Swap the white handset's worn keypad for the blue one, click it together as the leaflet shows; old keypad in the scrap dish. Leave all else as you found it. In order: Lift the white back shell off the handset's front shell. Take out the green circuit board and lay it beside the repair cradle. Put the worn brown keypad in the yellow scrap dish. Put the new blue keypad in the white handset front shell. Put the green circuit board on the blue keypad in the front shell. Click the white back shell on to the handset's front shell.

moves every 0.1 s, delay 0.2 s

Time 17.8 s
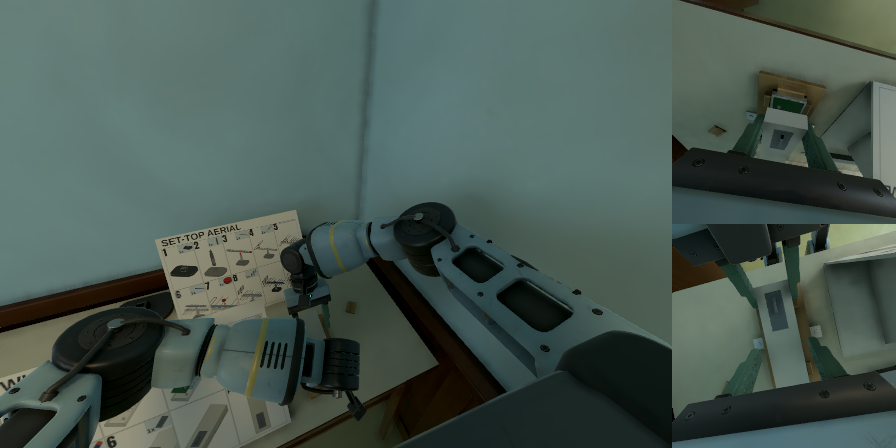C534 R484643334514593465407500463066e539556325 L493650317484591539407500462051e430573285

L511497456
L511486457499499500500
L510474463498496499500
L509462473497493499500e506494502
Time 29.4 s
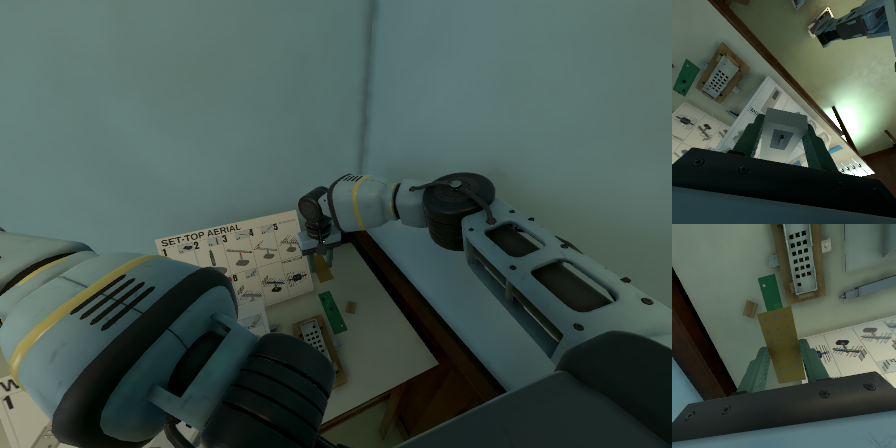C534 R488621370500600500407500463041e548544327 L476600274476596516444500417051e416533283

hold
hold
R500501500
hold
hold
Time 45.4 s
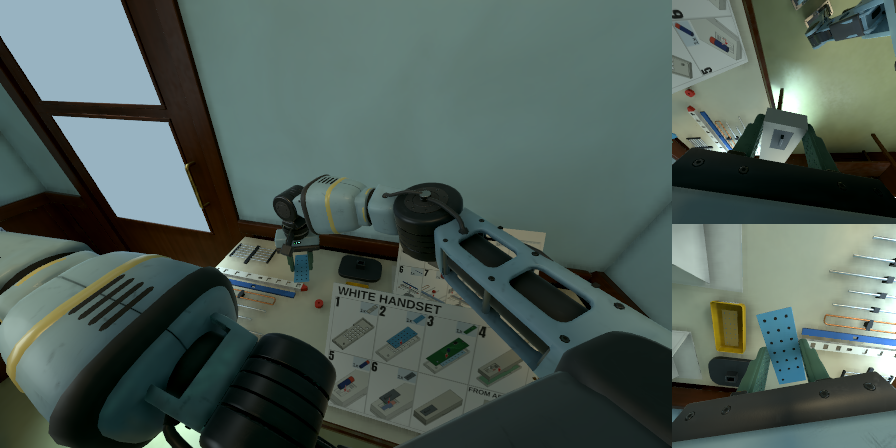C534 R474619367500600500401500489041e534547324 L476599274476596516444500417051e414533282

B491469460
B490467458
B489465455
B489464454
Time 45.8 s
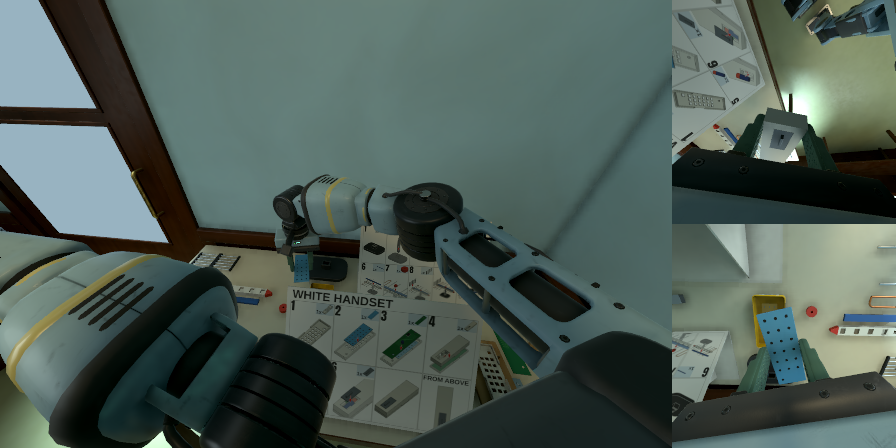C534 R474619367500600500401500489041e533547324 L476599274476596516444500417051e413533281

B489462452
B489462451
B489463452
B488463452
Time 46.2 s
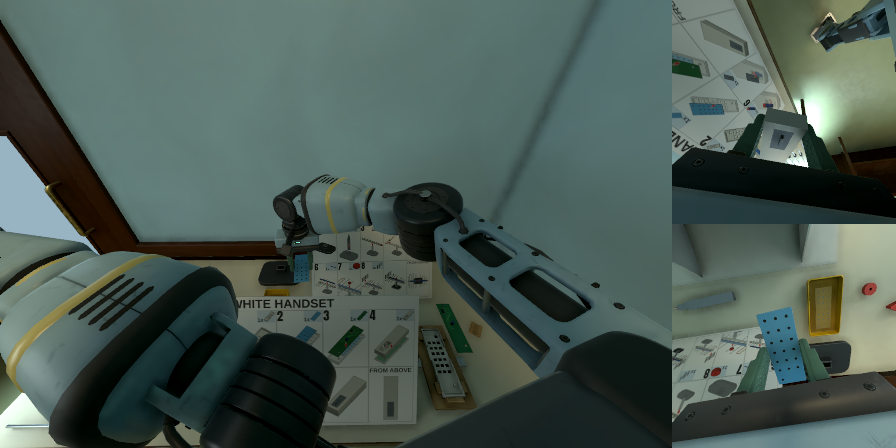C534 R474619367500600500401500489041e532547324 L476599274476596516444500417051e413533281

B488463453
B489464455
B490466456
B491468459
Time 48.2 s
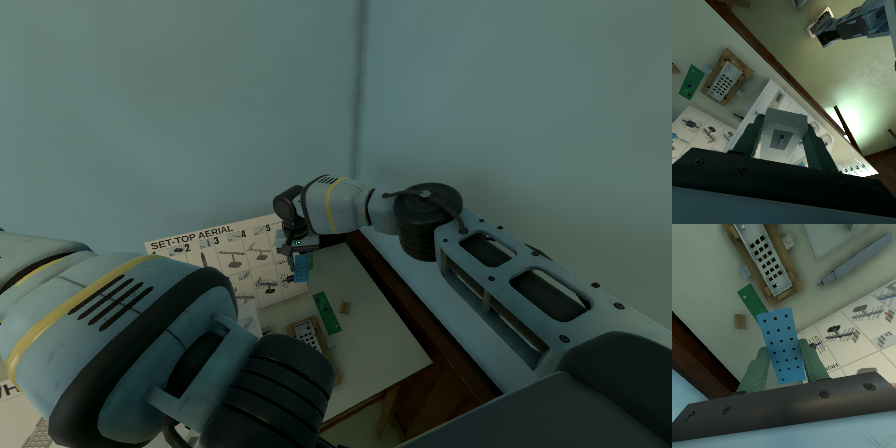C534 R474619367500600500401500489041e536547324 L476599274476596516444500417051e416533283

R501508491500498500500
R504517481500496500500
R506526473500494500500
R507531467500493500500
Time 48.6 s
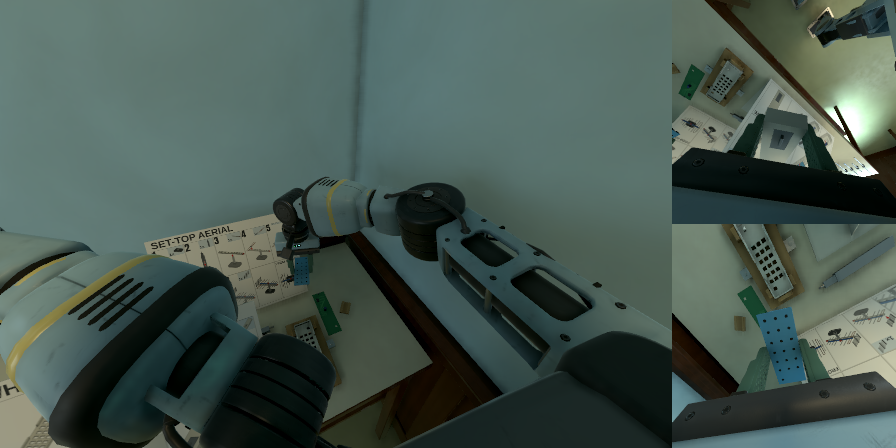C534 R474622364500600500401500487041e537547324 L476599274476596516444500417051e416533283

R507534464499492500500
R507534463499492499500e510508502
R507533463500492499500e507507501
R507534463500492500500e506510500
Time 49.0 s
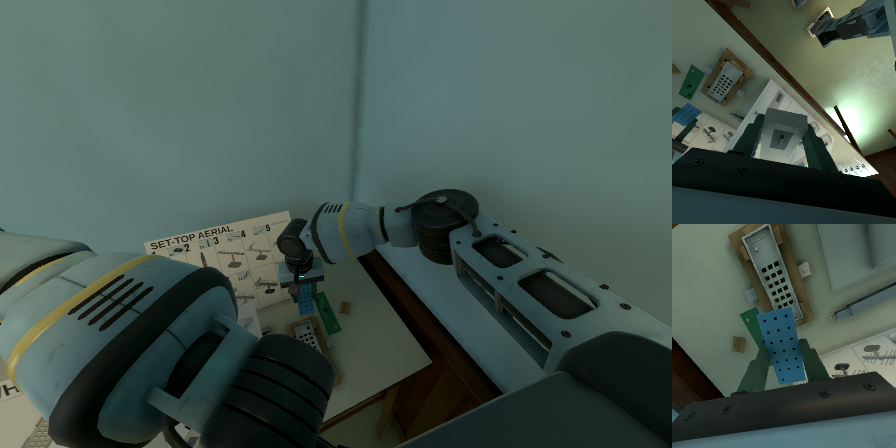C534 R477635350500600500403500476041e545551326 L476599274476596516444500417051e416533283

R507534464499492500500e504513499
R506532467499493500500e501514499
R505529476500495500500
R502522488
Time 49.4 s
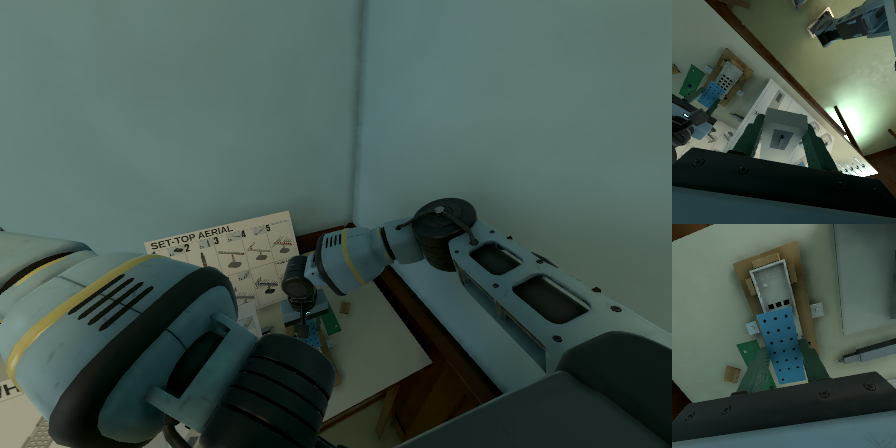C534 R480649334500600500407500464041e547555327 L476599274476596516444500417051e416533283

R500512495500499500500
hold
R501501500
hold
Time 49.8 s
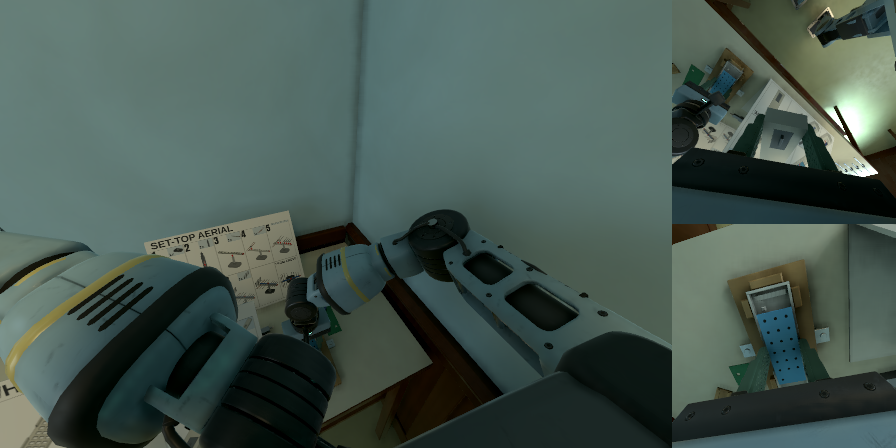C534 R481657328500600500408500461041e546560326 L476599274476596516444500417051e416533283

hold
hold
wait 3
R496500508503500506500
R493500515506500513500
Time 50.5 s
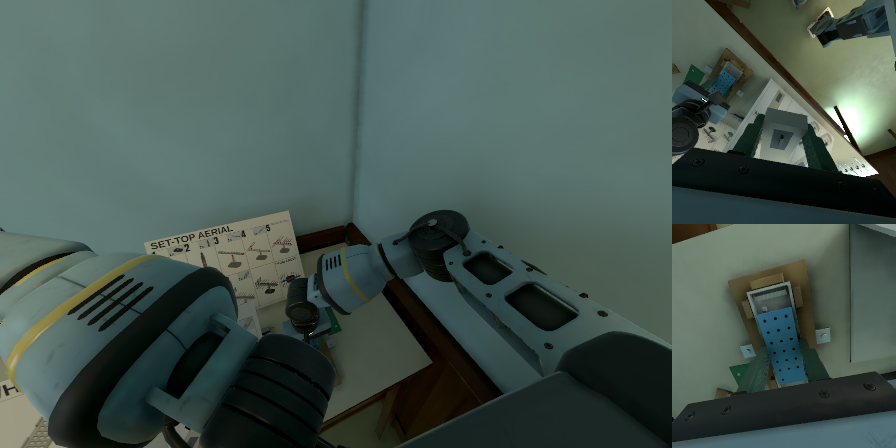C534 R481657328500600500408500461041e546561326 L476599274476596516444500417051e416533283

R495500512506500514500
R498499507505500512500
R500500502503500507500
R500502500
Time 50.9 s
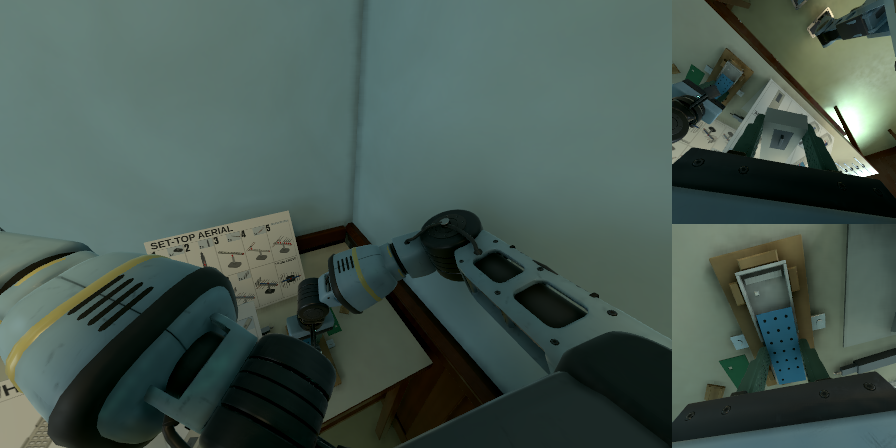C534 R479657333484598508409488461041e552561326 L476599274476596516444500417051e416533283

R502503499
R504502499
R503503499498500495500e490497499
R501506500496500489500
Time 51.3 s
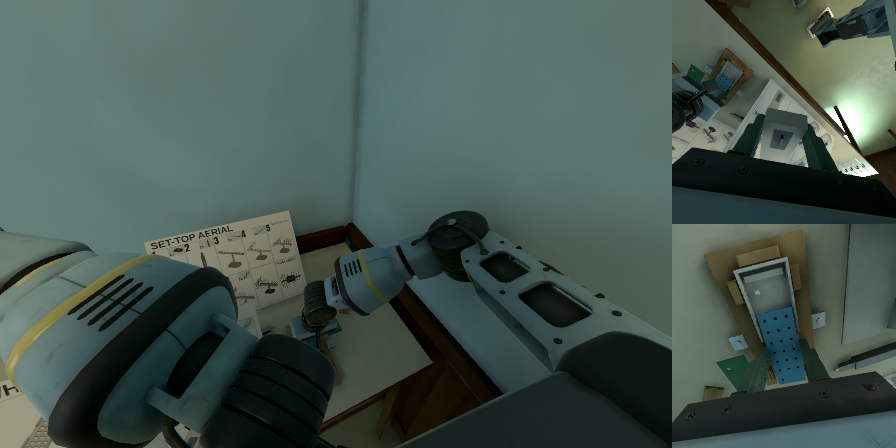C534 R480658333480598509409485461041e555561327 L476599274476596516444500417051e416533283

R499506500495500486500
R499506501495500487500
R499503500496500492500
R499500500
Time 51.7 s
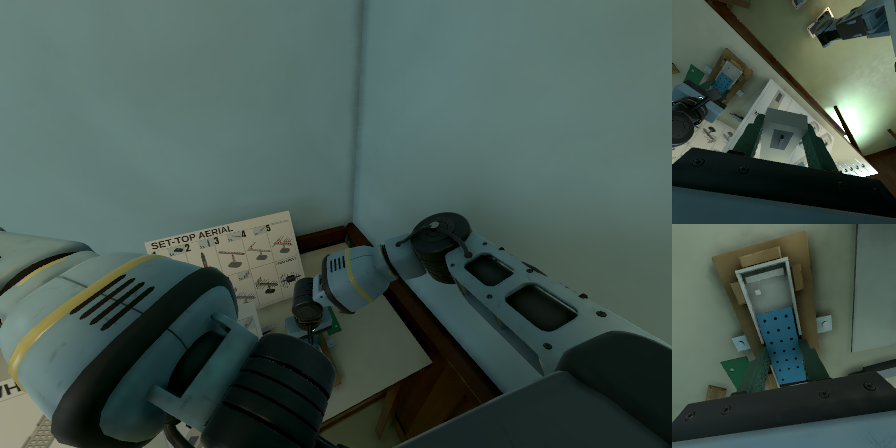C534 R480660334495600503408497461041e548562326 L476600274476596516444500417051e416533283

hold
hold
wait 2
R499500500
hold
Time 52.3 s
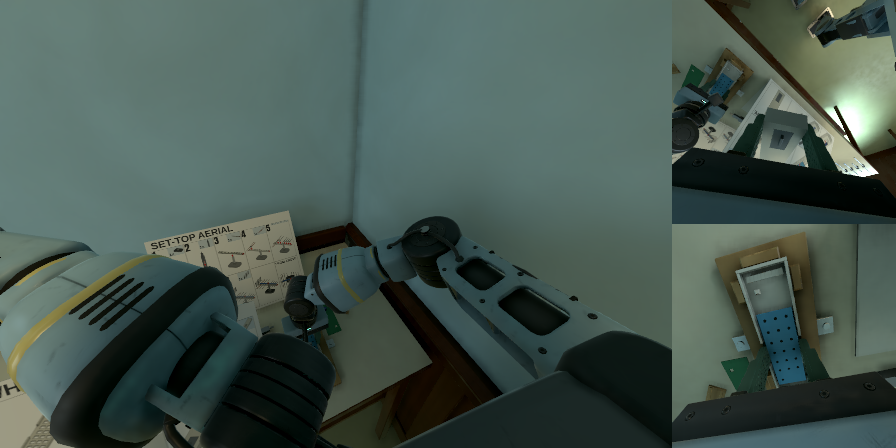C534 R479661333500600501408500461041e544563325 L476599274476596516444500417051e416533283

hold
hold
R500500500500500500507
hold
hold
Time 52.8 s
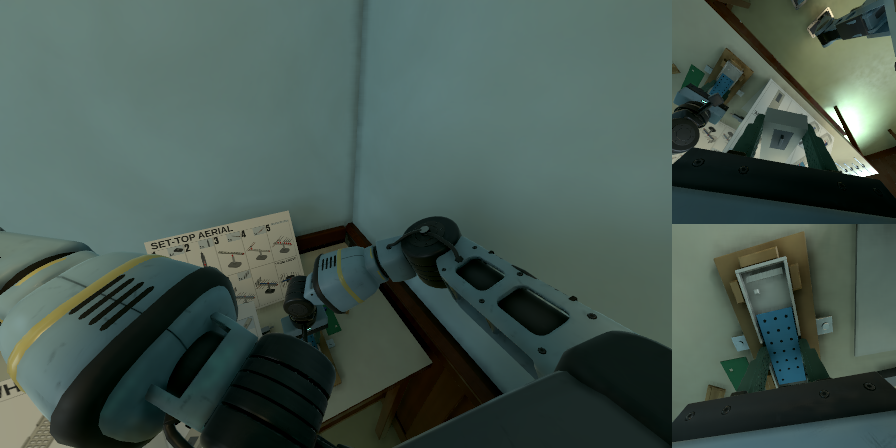C534 R479661333500600501408500461041e544563325 L476599274476596516444500417051e416533283

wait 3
R501488502
R503478506500500500497
R507482521
R512492535499500500497e508496502
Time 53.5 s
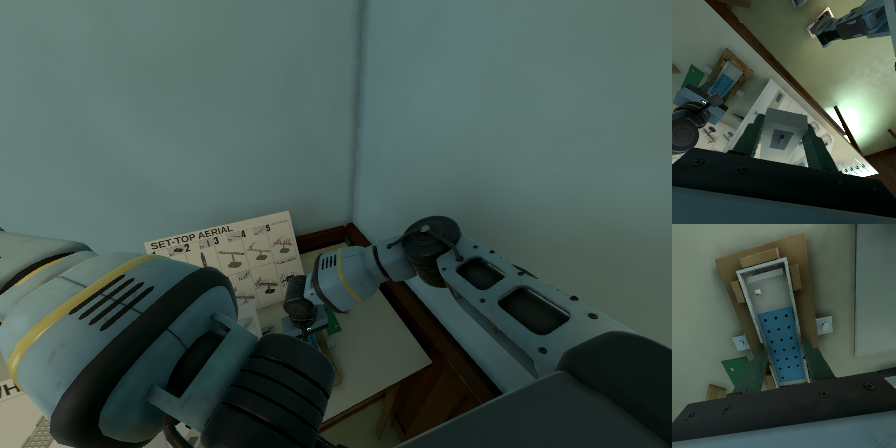C534 R479659334500600501408500461048e544562325 L476599274476596516444500417051e416533283

R516497543
R515498545500499500497
R515500543
R514502539500500500497
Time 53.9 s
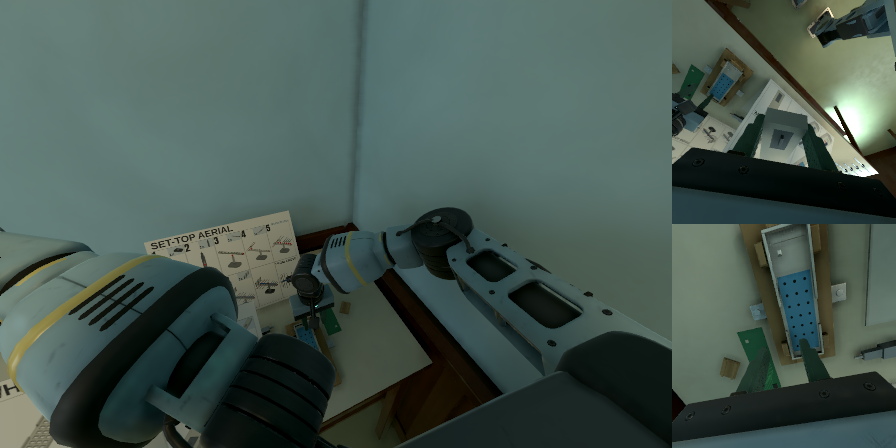C534 R484654347500600500408500461042e548560326 L476599274476596516444500417051e416533283

R509508526
R504514513500500500497
R501511505
R500503502501500500497
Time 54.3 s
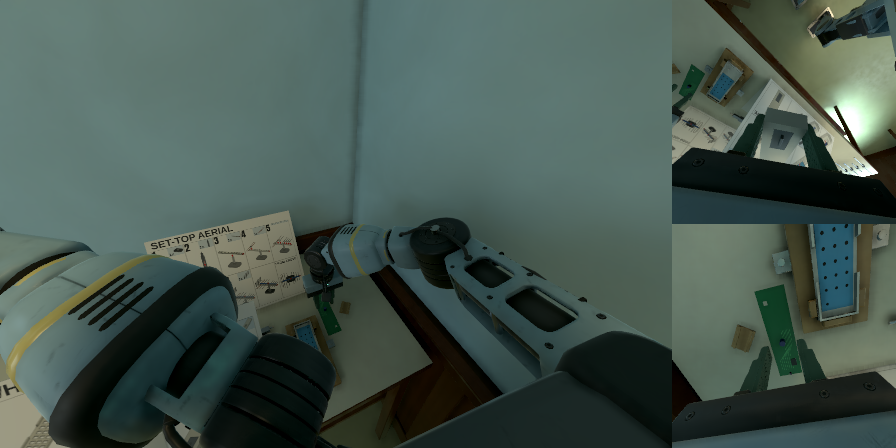C534 R490656363500600500408500461036e547565325 L476599274476596516444500417051e416533283

R500500500
R500500499500500500497
R500501500500500500500
R499505500
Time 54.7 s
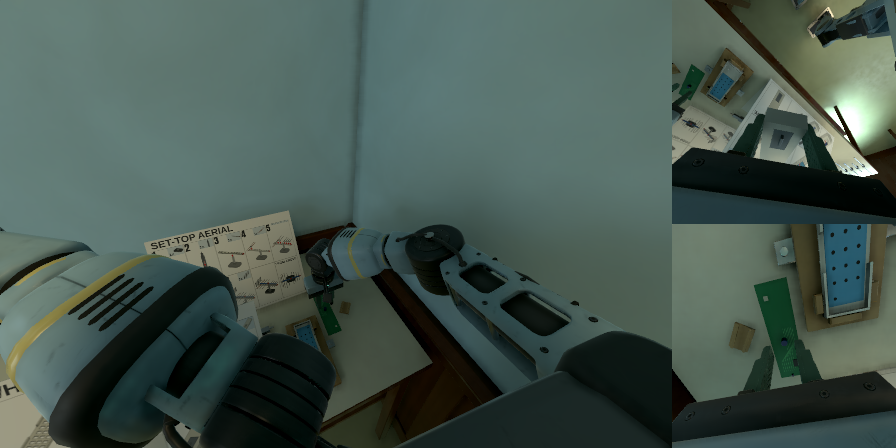C534 R490658365500600500408500461030e546567324 L476599274476596516444500417051e416533283

R499510499
R499510500500501500500
R499508501
R499508500
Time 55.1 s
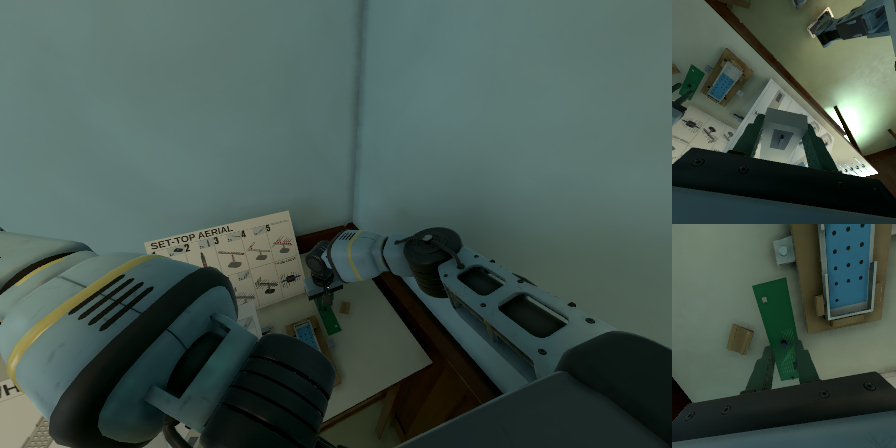C534 R490661364500600500408500461027e545569324 L476599274476596516444500417051e416533283

R500508500
hold
hold
R500500500
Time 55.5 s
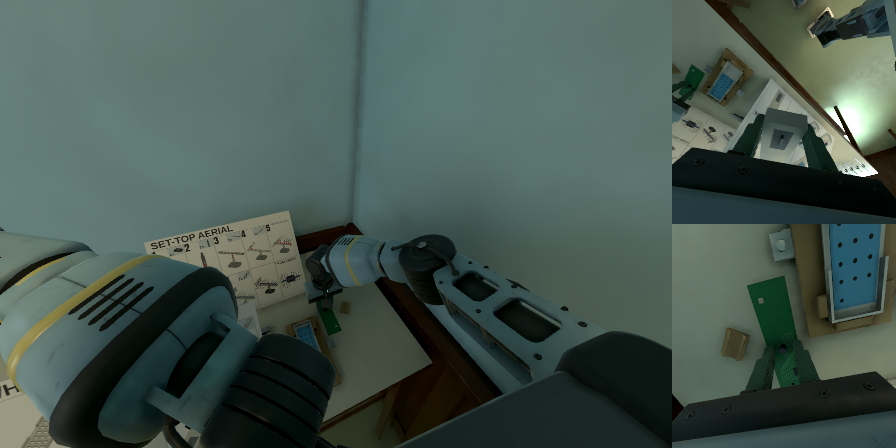C534 R490664364500600500408500462027e543572323 L476599274476596516444500417051e416533283

hold
R500501500500500500496
hold
R500500500500500500496
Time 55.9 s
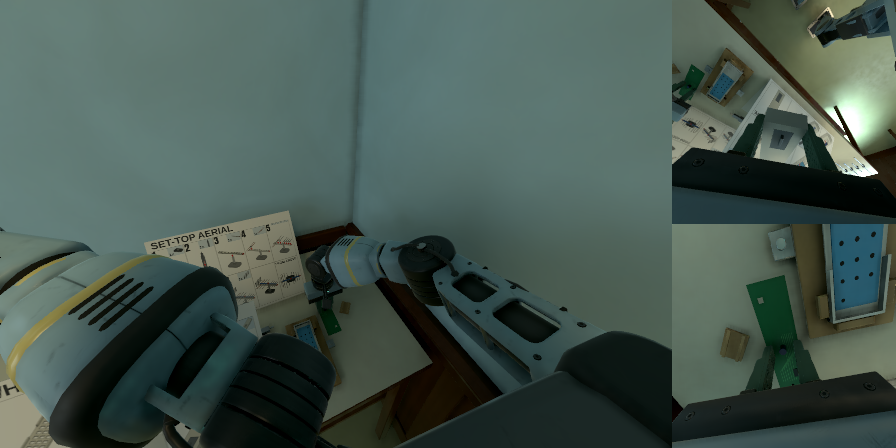C534 R490665364500600500408500462026e543572323 L476599274476596516444500417051e416533283

hold
R500500500500500500496
hold
R500500500500500500496
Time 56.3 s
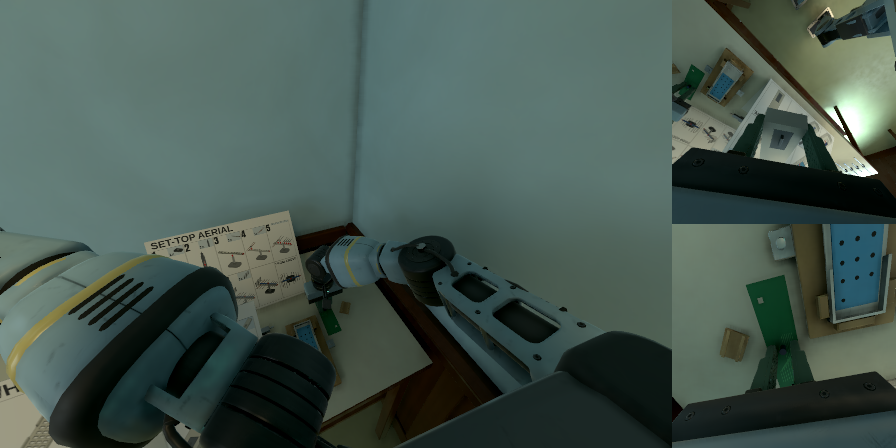C534 R490665364500600500408500462015e543572323 L476599274476596516444500417051e416533283

hold
R500500500500500500497
hold
hold
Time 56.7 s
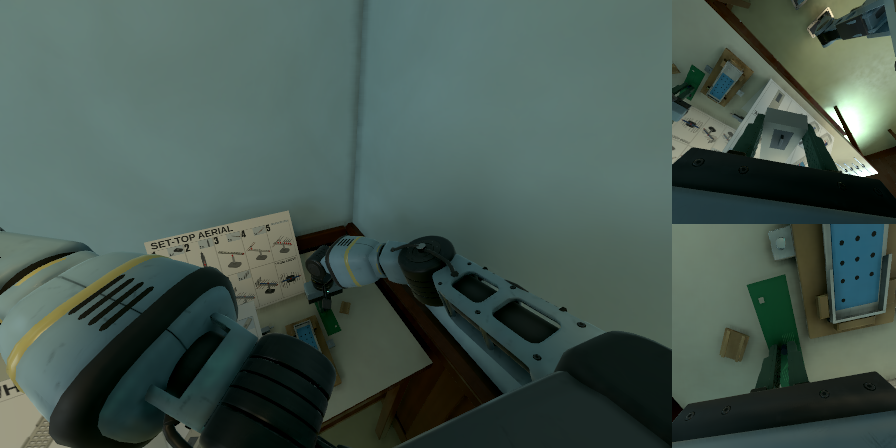C534 R490665364500600500408500462009e543572322 L476599274476596516444500417051e416533283

R500500500500500500497
hold
hold
R500485499e505486505
R500471497e511475509
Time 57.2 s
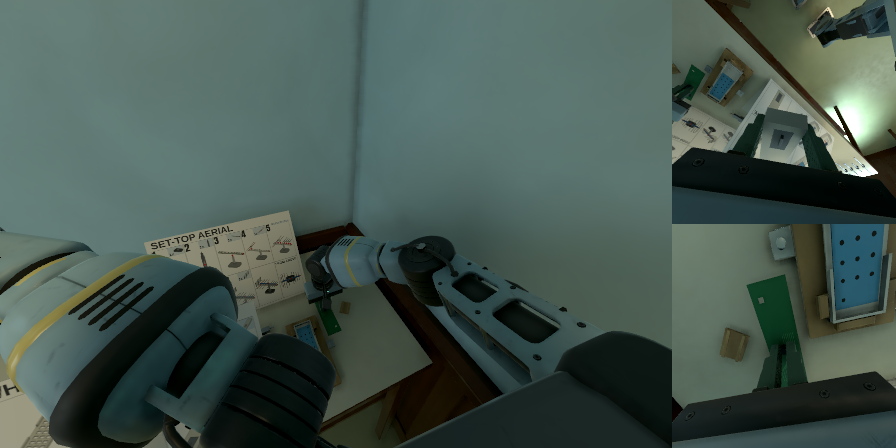C534 R490665364500600500408500462009e543572322 L476599274476596516444500417051e416533283

R497469485e515472509
R492479468e513477507
R488488457e508482505
R486496451e502488502
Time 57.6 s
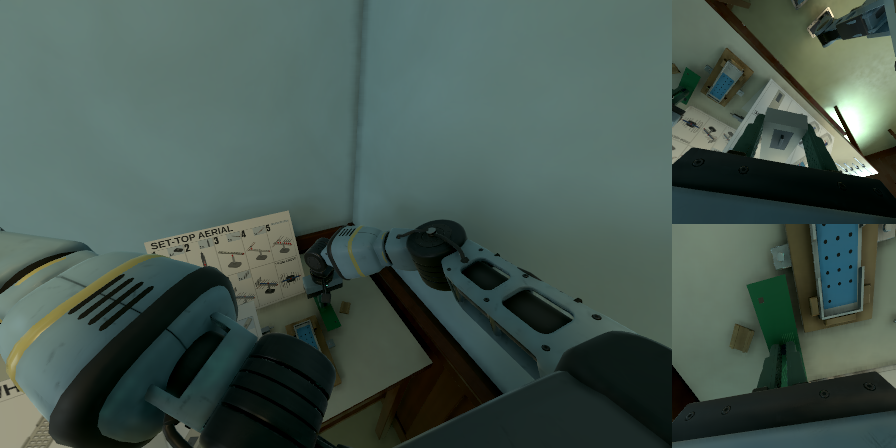C534 R489655362500600501408500461009e547564325 L476599274476596516444500417051e416533283

R485500449e496493500
R486502453e492496499
R490511466e491504498
R495517481e492510498
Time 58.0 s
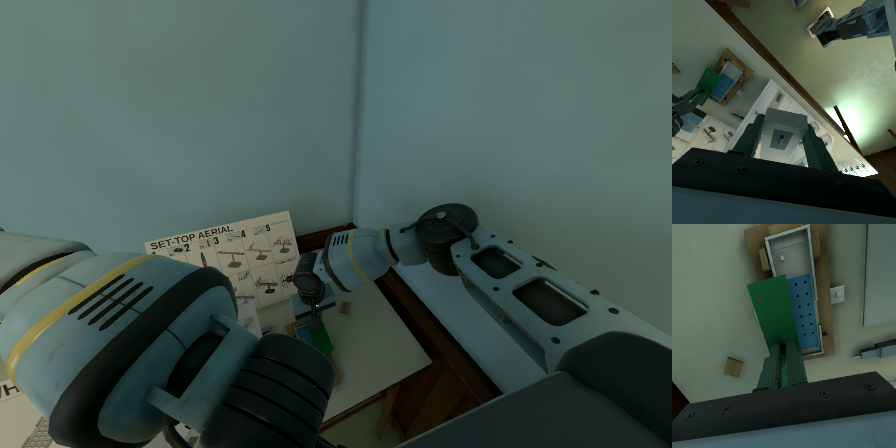C534 R483652341500600501408500461009e549557327 L476599274476596516444500417051e416533283

R498512493
hold
R500500500
hold
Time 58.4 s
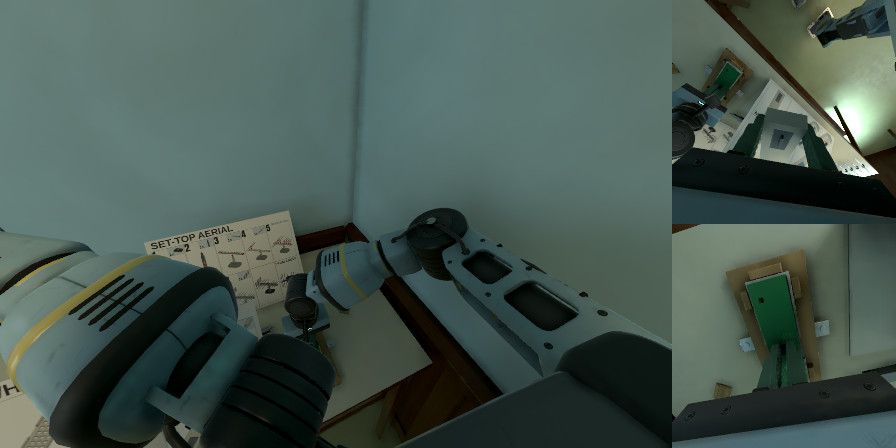C534 R480657331500600500408500461008e546560326 L476599274476596516444500417051e416533283

hold
hold
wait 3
R500499500496500504500
R500498499492500508500
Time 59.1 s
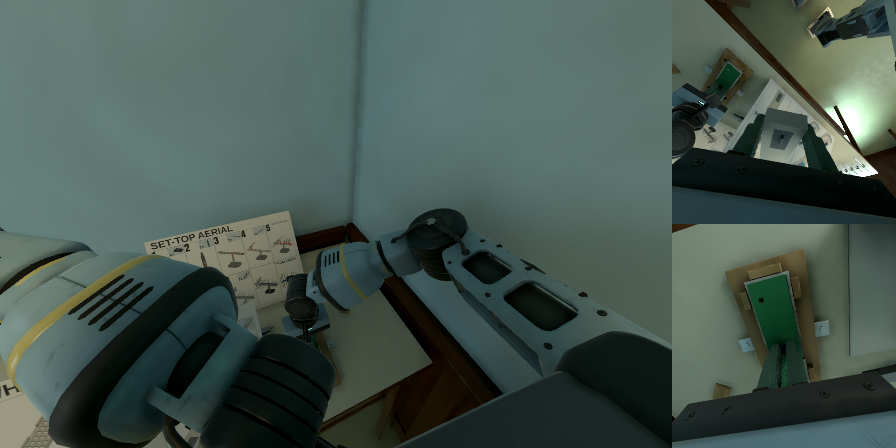C534 R480657331500600500408500461008e546560326 L476599274476596516444500417051e416533283

R500500500494500508500
R500501500497500505500
R499501501499500503500
R499501501
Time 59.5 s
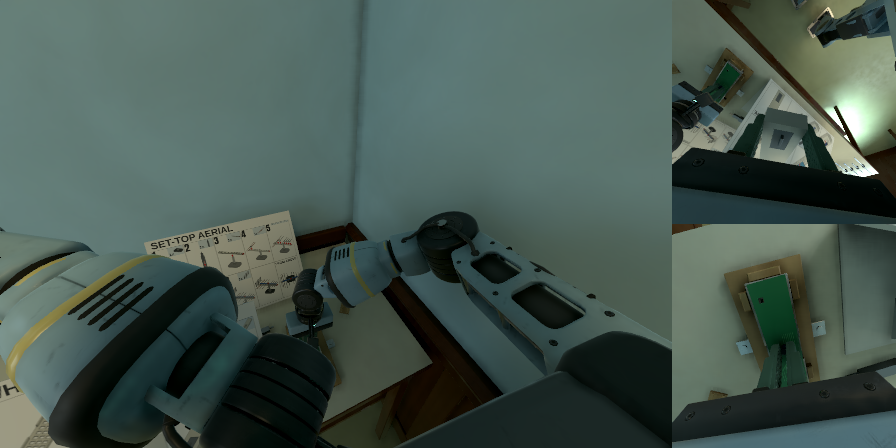C534 R480657331491599493408489462008e551562326 L476599274476596516444500417051e416533283

R499502501502500501500
R500503500503500501500
R501502500502500500500
R502501501502500498500
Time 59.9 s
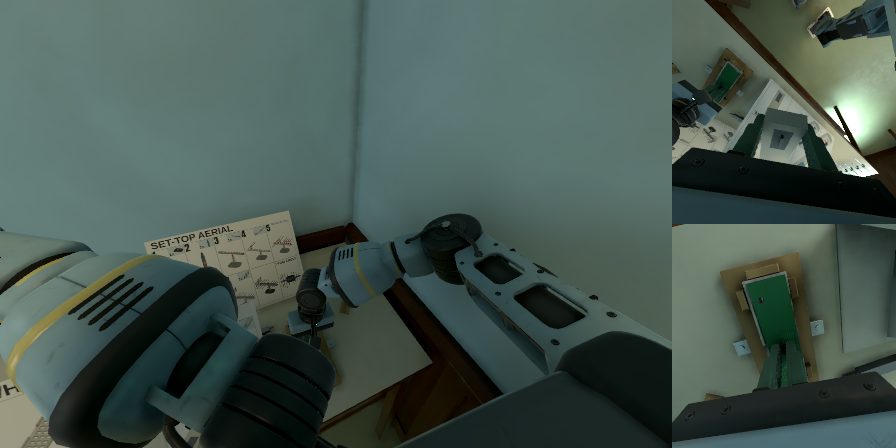C534 R480657331488599493409486462008e552563326 L476599274476596516444500417051e416533283

R501501501503500495500
R500501500503500492500
R500502500503500492500
R499502500503500494500
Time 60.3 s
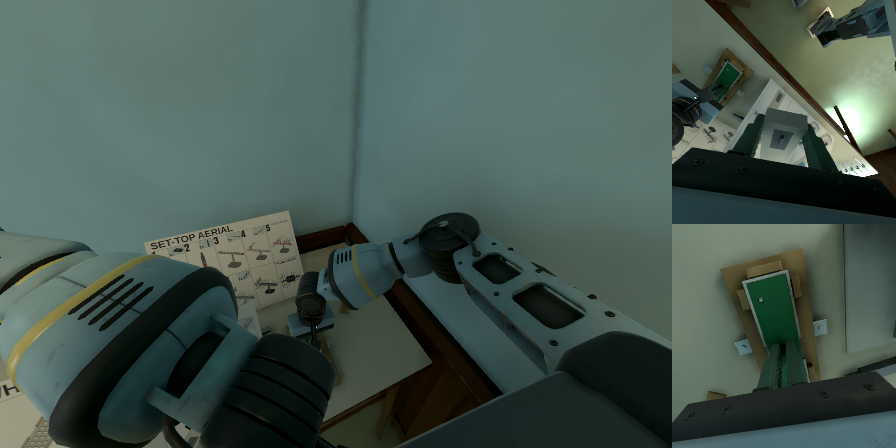C534 R480658332491600497408490461008e551562326 L476599274476596516444500417051e416533283

hold
R500500500500500499500
hold
hold
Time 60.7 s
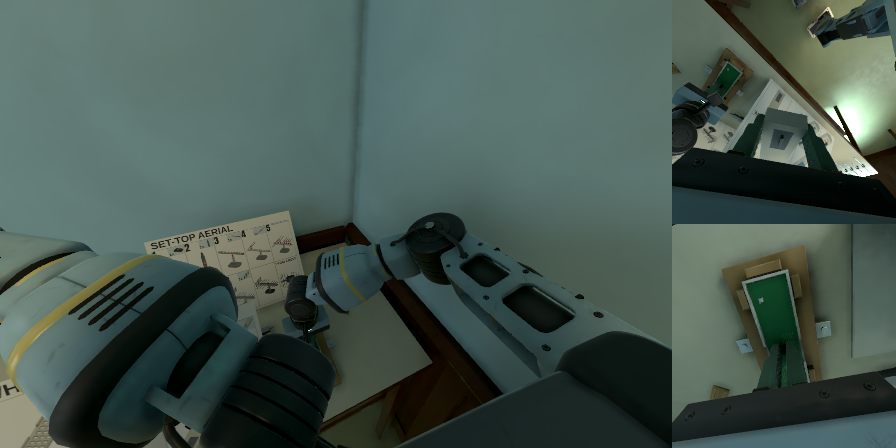C534 R480659331500600500408500461008e545562325 L476599274476596516444500417051e416533283

hold
hold
R500501499
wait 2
R500501499500500500516
hold
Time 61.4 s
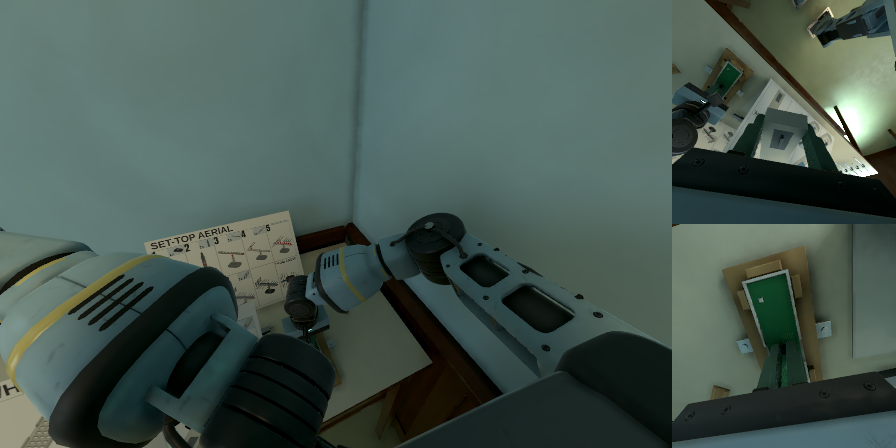C534 R480659331500600500408500461008e545562325 L476599274476596516444500417051e416533283

hold
hold
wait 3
R501486503e502488502 L512505504501504501500
R501473507500500500540e505480504 L524511509502509502500
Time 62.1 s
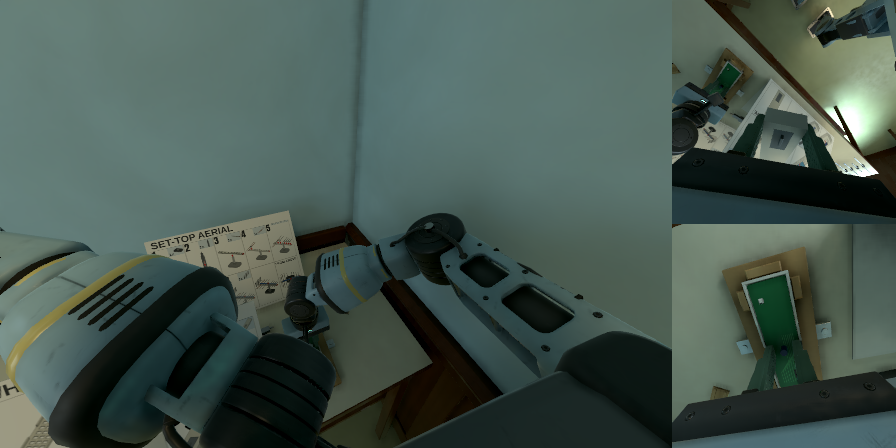C534 R480659331500600500408500461024e545562325 L476599274476596516444500417051e416533283

R503469523500501500540e507482503 L535516513502512502500
R505473537499500500535e507489502 L540520516503514502500
R504472546e504491501 L536525522503516502500
R505476546500500500500e501494501 L528531527503516502500
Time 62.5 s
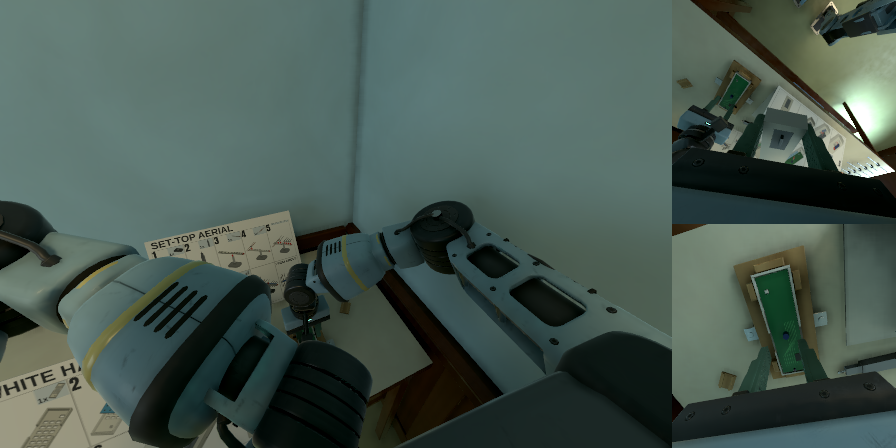C534 R480651334500600500408500461039e547556326 L483602277475595520437500422051e426535286

R505477544e497496500 L515535530503514502500
R504478542e494497499 L505538533503512501500
R503482533 L496537534503509501500
R502488523 L489539534503508501500
